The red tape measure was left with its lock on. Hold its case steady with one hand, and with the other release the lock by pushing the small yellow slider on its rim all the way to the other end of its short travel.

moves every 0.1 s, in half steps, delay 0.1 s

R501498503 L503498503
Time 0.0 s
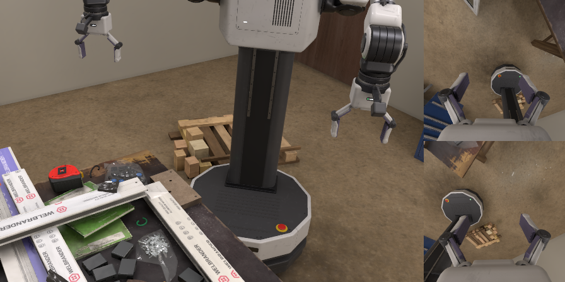C531 R424621567500600500402500518096e408539639 L588621467500600500402500518096e601531537

R501502496499504502500
R500506487497508501500
R499514470495516503500 L502500501
R498522455492524506500
R498528442489530507500
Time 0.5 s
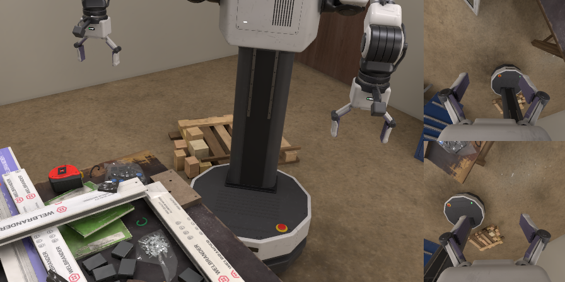C531 R423624563499600498403499525096e410535635 L588621467500600500402500518096e601531537

R497530434487532506500
R496532431485534506500
R496532431485534508500
R496532431485536508500
R496532431487536508500
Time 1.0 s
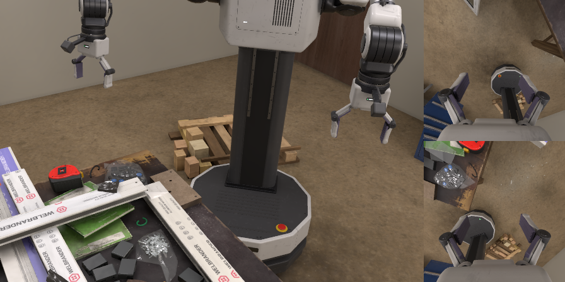C531 R422632546491599490415497552096e421525612 L588621467500600500402500518096e601531537

R496534431487536508500
R497532432485534508500
R496532431485534508500
R496532431485534506500
R496534431487536506500
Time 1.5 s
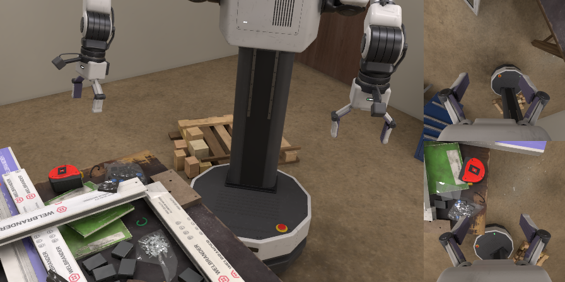C531 R420641528481597485434499575096e434526589 L588621467500600500402500518096e601531537

R496532431487536508500
R496532431487536508500
R496532431485534508500
R496530437487532508500
R495526446487528506500
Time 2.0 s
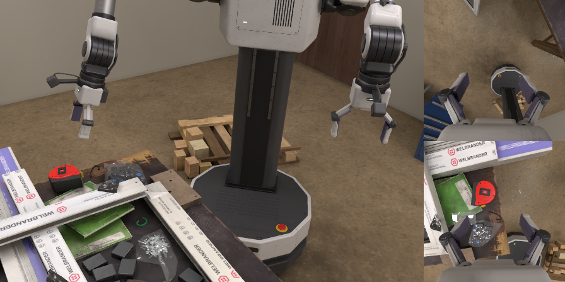C531 R418650510470594483460504592096e446536570 L588621467500600500402500518096e601531537

R497520457490522505500
R497512470492516504500
R499506483495510503500
R500500494
hold
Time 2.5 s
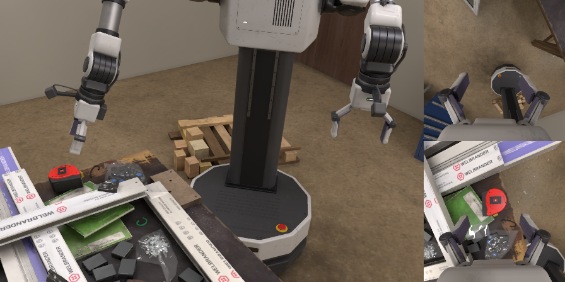C531 R417655501464592482474508596096e452545562 L588621467500600500402500518096e601531537

hold
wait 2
R503496505
hold
hold
R501498504
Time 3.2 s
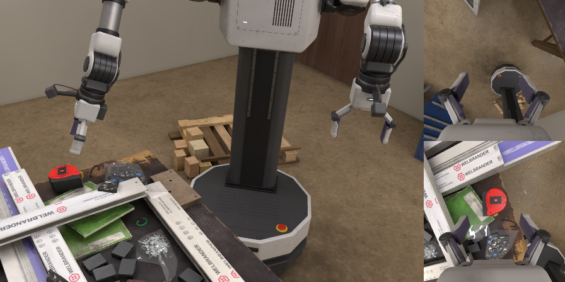C531 R418654501464592482474509596096e452545562 L588621467500600500402500518096e601531537

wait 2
R497510501
R492526497501500503500
R485548493503498503500
R480564489
R477570488501498503500
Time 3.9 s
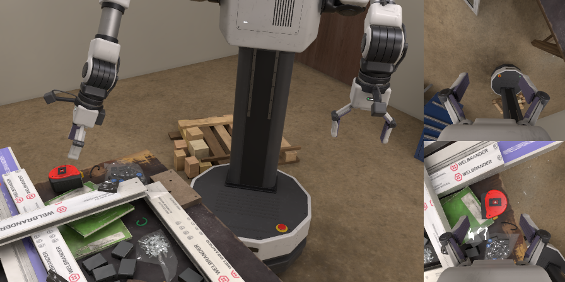C531 R416659501463591483474507596096e452550560 L588621467500600500402500518096e601531537

R476568490
R478556491
R483544494
R489530496
R492520499
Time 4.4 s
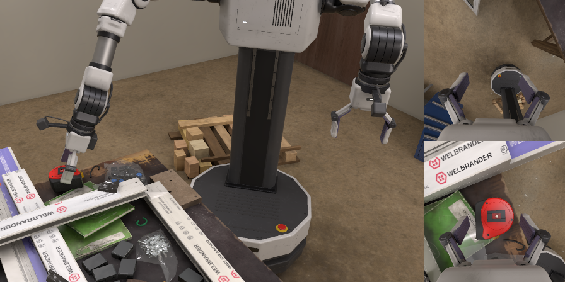C531 R410674498463591484473506596096e451567556 L588621467500600500402500518096e601531537

R496510501
hold
hold
R503496503499500502460
R503496503499500502460
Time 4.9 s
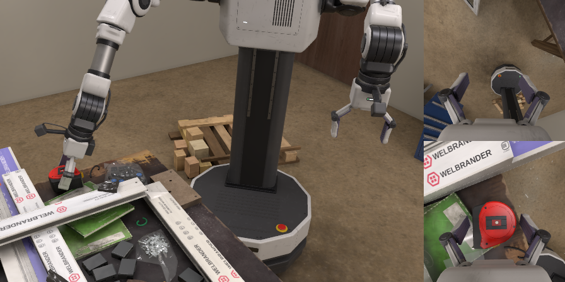C531 R408679497463591483473506596096e451571556 L588621467500600500402500518096e601531537

R501496503500500500460
R501496503500500500460
R501498503500500500490
R503498503500500500490
R503498503500500500490
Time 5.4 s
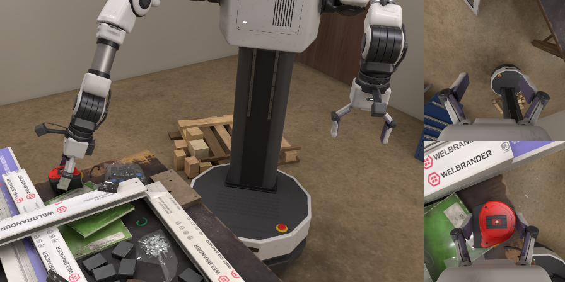C531 R408679497462591483473506596076e451571556 L588621467500600500402500518096e601531537

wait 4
R503486503 L491498503498502506476
R503474503 L478498503497502514460
R501456503 L463496504494504523460
R503442505 L450494504494508532460
R503424503 L441494506492510537468
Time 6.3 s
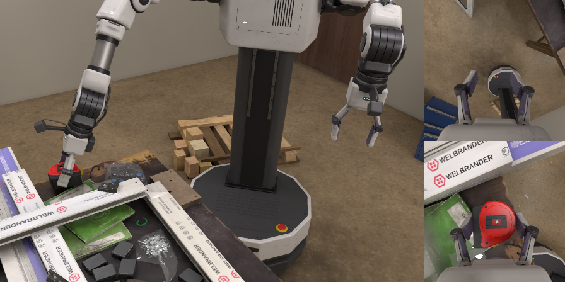C531 R408675497462591484473506596076e450567556 L584621467492600499402492519055e601530538

R509416503498502499500 L437494504491508539460
R522416499496506499500 L435494504491508541500
R535422497492512497500 L434494503492508542500
R552432494489516494500 L434496503492510542500
R564440492487520494500 L435494504492510542500
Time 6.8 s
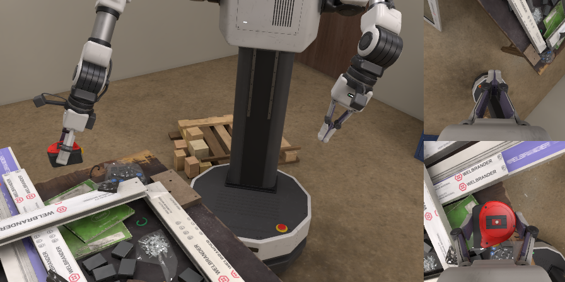C531 R411658497463591483475508596076e451551560 L569620468464593494410467527000e601529539

R570452492485522493500 L435494504491510541500
R573460490486524491500 L435494504491508541500
R575464491486524491500 L433494505490508543500
R575466489484524491500 L435492506492510544500
R573468489484524492500 L437492504492510542500
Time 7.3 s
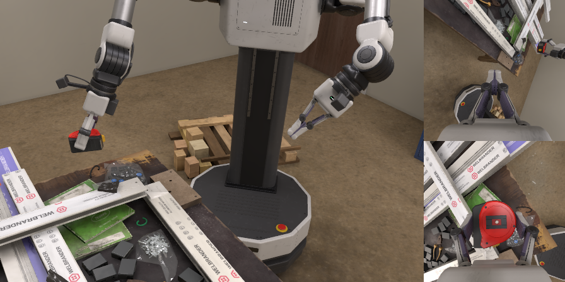C531 R428645493464591479496521598076e462539560 L550619468432573492430439538000e600533536

R575468491484524491500 L435492506492510542500
R575468491484524491500 L435492506491508541500
R573468490484522491500 L435492506491508541500
R573468489485524493500 L435492506490508543500
R573468489485524493500 L437492506492510544500
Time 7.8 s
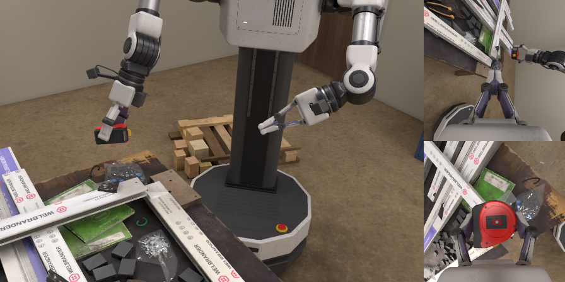C531 R446638490466590473518534592076e476532560 L534618469411545494458422547000e595543533

R575468489484524491500 L437492506492510542500
R575468491484522491500 L437492506491508541500
R570468492484522491500 L434492508491508541500
R564470492485520493500 L436492508492508542500
R556474491487518494500 L434492508492510542500
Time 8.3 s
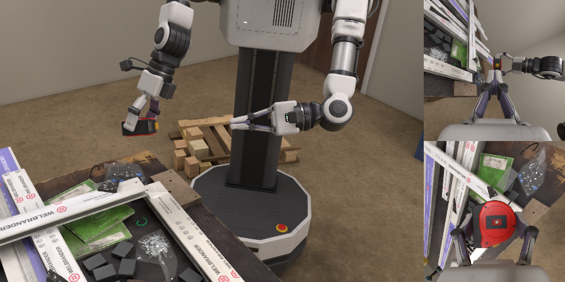C531 R464630487465588469538544581076e492527561 L518616469401512500490417555000e588559529

R547478492491514495500 L432494509491508541500
R535484495493510496500 L427502516493506534500
R524488497495508496500 L425508522496504524500
R514492503 L435510525497502514500
L453508520
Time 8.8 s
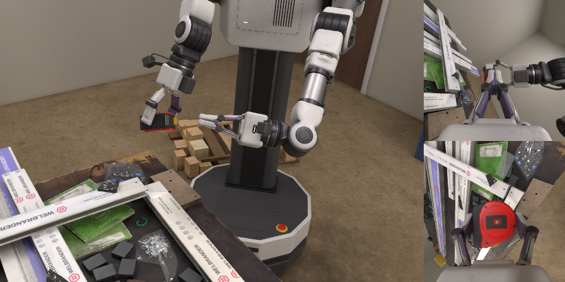C531 R475626485465587466549548573076e502525562 L500616471402483507517421559000e579583530

L479504514
hold
hold
L503498505
hold
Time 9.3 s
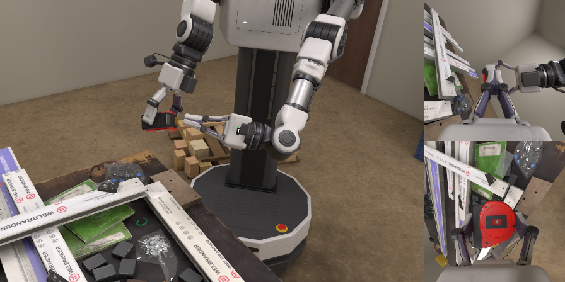C531 R475626485465587466550548572076e503525563 L493618473402481507519422559000e576588532

R501496503
R501496503498500499500 L496498507
L485502512502502501500
L479506514
L479506514
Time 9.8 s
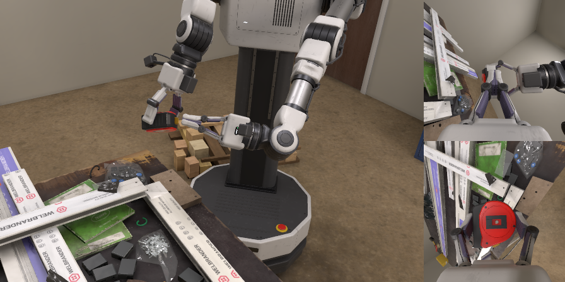C531 R475626485465587466550548572076e503525563 L492618474402481507520422559000e575590533

L485502512
L496500513
L504502514
L505504516
L505504516
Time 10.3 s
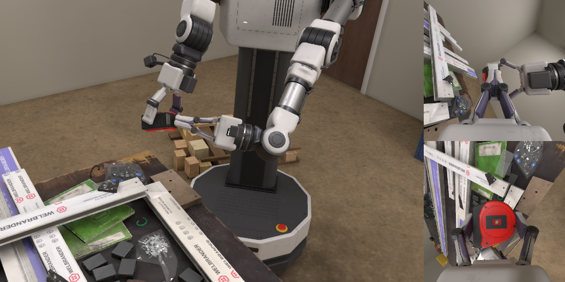C531 R475626485465587466550548572076e503525563 L488620476402481507520421558000e573592534

L503504518
L503502516
L503500511
hold
hold
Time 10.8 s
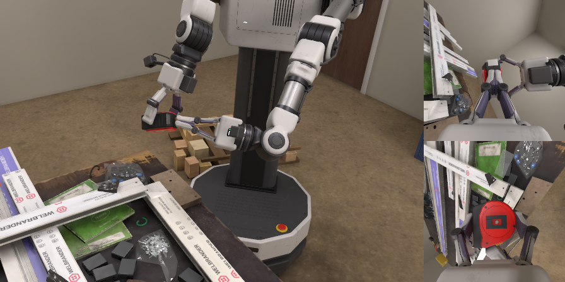C531 R475626485465587466550548572076e503525563 L489621478402480507520421559000e573589534

L514494503
R500496500 L531488496
R489500503502496501500 L556480491
R472510508507490504500 L575474491500502500534
R448518512510482508500 L590470494
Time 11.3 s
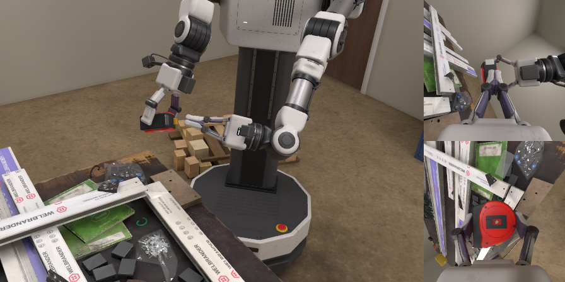C531 R474626485466588466548547574076e502525562 L496619476402481507520421558000e575586532

R427528516514476509500 L596470496500500500540
R413534520518472510500 L591470499498500499540
R408536522520470511500 L578474501498502499540
R406536522520468511500 L559480501500502500540
R405536519520468511500 L542488501500502500519
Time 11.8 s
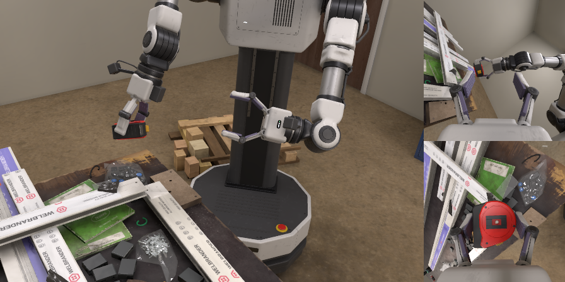C531 R454635489466590471527538588076e484529560 L517613475402481507520421559090e586571528

R405536519519468513500 L522492503
R405536521519468513500
R405536521521468513500
R407536520521470513500 L501498503
R407540520519468513500
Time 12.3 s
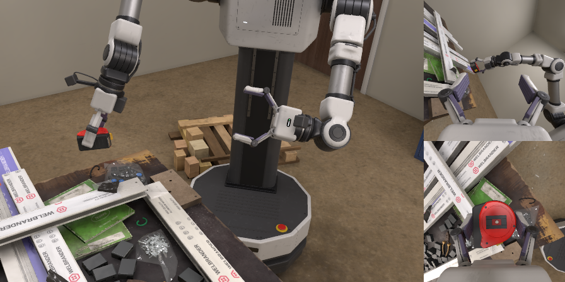C531 R430645493465591478498523597076e464537560 L521612475402481508520421558096e589568527

R409548520520468511500
R420564518518472510500 L503496503499500502500
R436576515514478509500
R463584511508486507500
R484582505
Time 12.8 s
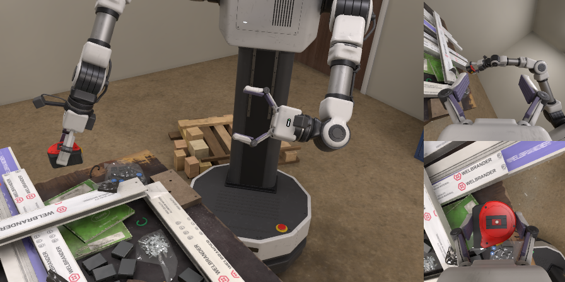C531 R410661497463591483474507596076e451553559 L521612475402481508520421559096e589569527

R499570502
R503558503
R505540504
R505528504
hold
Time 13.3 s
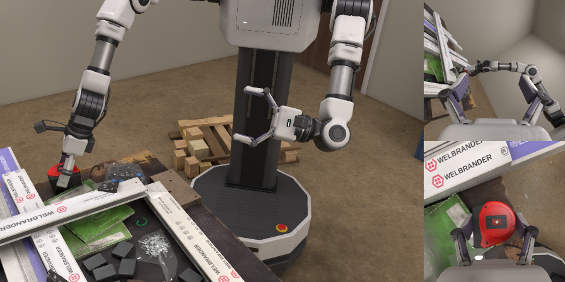C531 R408677497462591484473506596076e450569556 L521612474402481508520421559096e589569527

R503502503
R503496503
hold
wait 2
R503496503
L504496506
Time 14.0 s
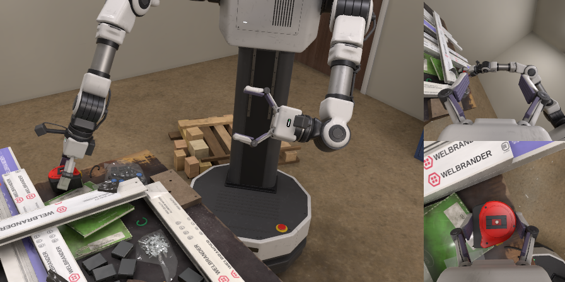C531 R408679497462591483473507596076e451570556 L521612475402481508520421559096e589569527

hold
hold
hold
R503498503500500500519
hold
hold
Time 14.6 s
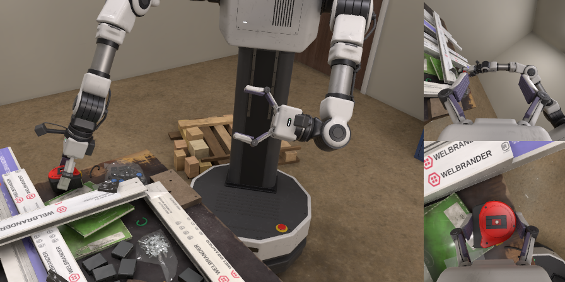C531 R408679497462591483473506596077e451571556 L521612475402481508520422559096e589568527

hold
R505490504
R510476508
R520454511
R530430516
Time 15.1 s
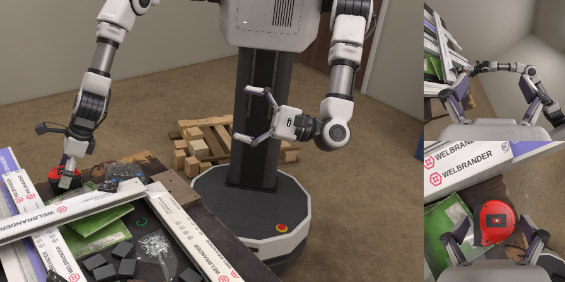C531 R409677497463591483473507596096e451569556 L521612475402481508520421559096e589568527

R538412519
R539410521
R534422520
R525442515
R518460510
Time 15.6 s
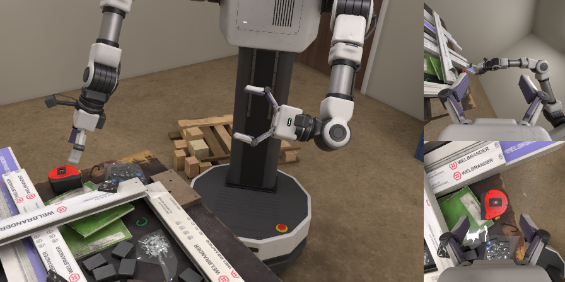C531 R417658501462591483473507596095e453549560 L521612475402480508521422559096e589568527

hold
R505492504
R501498503
hold
hold
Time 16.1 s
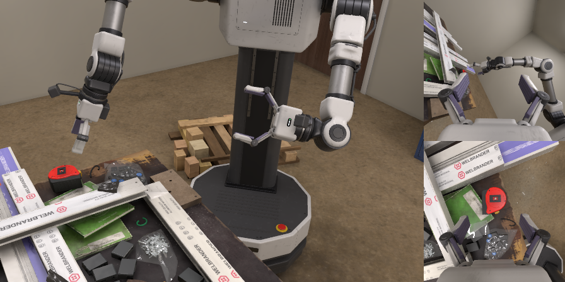C531 R419654501463591483473506596096e454544561 L521612475402481508520421559096e589568527

hold
hold
hold
hold
hold
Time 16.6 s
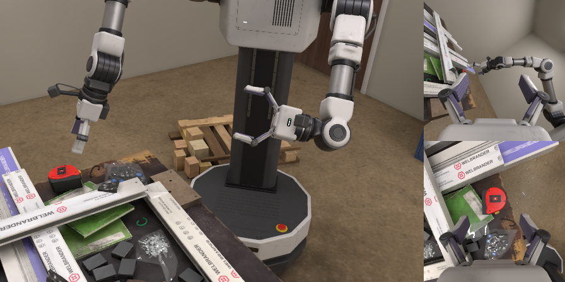C531 R419654502463591483473506596096e454544561 L521612475402481508520422559096e589568527

hold
hold
hold
hold
hold
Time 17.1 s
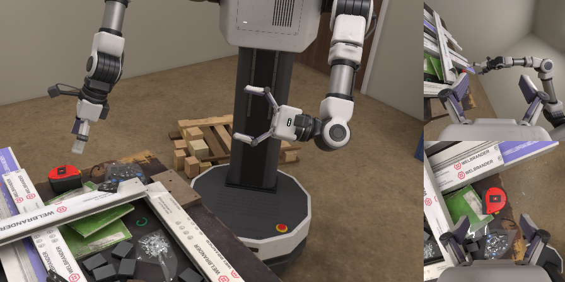C531 R419654502463591483473506596096e454544561 L521612475402481508520422559096e589568527

done
